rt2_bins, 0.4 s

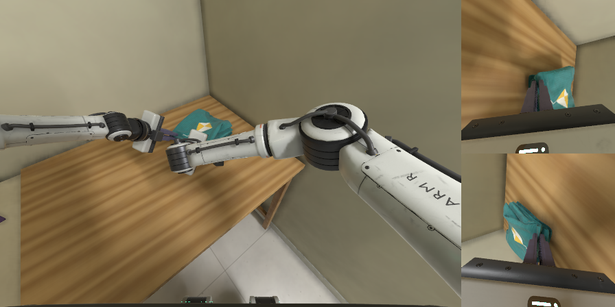R 594 113 63, 74 0 -67, -62 37 -69, 6. L 662 233 63, 64 -25 -72, 63 -37 69, 7. Base. Head 0 49. Camera 148 0 541, 66 0 -75, 0 -100 0

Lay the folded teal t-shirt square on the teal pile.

0 128 127 129 129 127 129 222 129 127 130 127 128 128 208 128 128 128 128 128
